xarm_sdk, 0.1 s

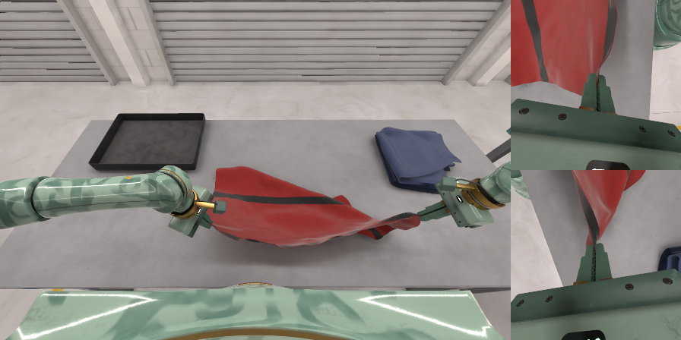R 322 -470 969, 4 25 -97, 100 1 5, 3. L 308 135 951, 5 -17 -98, -92 37 -11, 2. Base. Head 0 54. Camera 103 0 1493, 58 0 -81, 0 -100 0
right.set_servo_cartesian([322.1, -470.5, 969.1, 177.2, -14.2, 91.1])
right.set_gripper_position(20)
left.set_servo_cartesian([308.5, 134.7, 951.4, -173.8, -8.3, -112.7])
left.set_gripper_position(15)
base.move(0.0, 0.0, 0.0)
head.move(-0.1, 54.3)

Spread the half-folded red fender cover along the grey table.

right.set_servo_cartesian([321.4, -462.5, 969.8, 177.2, -14.2, 91.1])
right.set_gripper_position(0)
left.set_servo_cartesian([307.6, 142.6, 951.7, -173.8, -8.2, -112.6])
left.set_gripper_position(2)
base.move(1.0, -6.6, 0.0)
head.move(0.1, 54.3)
